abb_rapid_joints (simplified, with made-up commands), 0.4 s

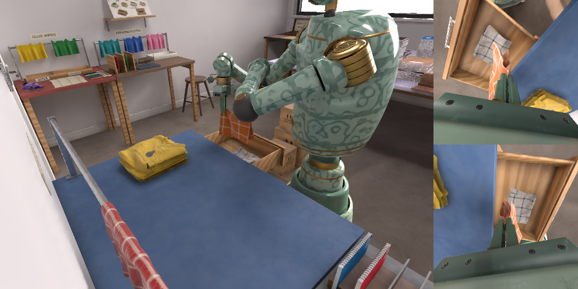R joints 42 22 -32 111 153 165 0, 444 -149 911, 2 13 -99, -43 -89 -13, 4. L joints 70 -3 -85 106 103 -137 128, 339 -82 910, 23 2 -97, 42 90 11, 2. Torso joints 323. Base. Camera 356 978 1376, 10 -86 -50, -100 -9 -4
T_ROB_R: MoveAbsJ [41.8,21.9,-32.4,111.2,153.3,164.6,0.0], v10, fine, tool0;
T_ROB_R: g_MoveTo 4.4;
T_ROB_L: MoveAbsJ [69.8,-3.2,-85.3,106.5,103.0,-136.5,127.7], v10, fine, tool0;
T_ROB_L: g_MoveTo 2.0;
Set_torso [323.3];
Set_base [0.0,0.0,0.0];

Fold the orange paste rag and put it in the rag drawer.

T_ROB_R: MoveAbsJ [33.5,17.9,-25.1,113.9,146.8,161.6,8.1], v100, fine, tool0;
T_ROB_R: g_MoveTo 6.2;
T_ROB_L: MoveAbsJ [64.3,-0.1,-84.2,108.6,97.2,-138.4,111.3], v80, fine, tool0;
T_ROB_L: g_MoveTo 0.0;
Set_base [-0.1,0.0,0.0];
